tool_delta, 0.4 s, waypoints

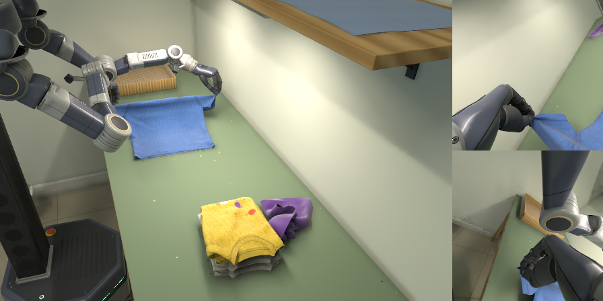R -480 676 1328, -1 99 10, -9 -10 99, 0, tips 15 36 124, 21 48 125, 4 48 125, -13 47 122, -28 49 109. L -35 675 1470, 41 91 -10, -88 42 23, 0, tips 13 -41 125, 20 -48 125, 4 -51 128, -12 -47 122, -27 -49 109. Base. Camera 1563, 1 56 83, 100 -1 0

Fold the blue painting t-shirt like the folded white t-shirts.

R496482502504501500500t501515494i498490495m500496498r500500500l500500500 L516492508500499496500t504481493i499510495m501509495r500499500l499499500 B500500500
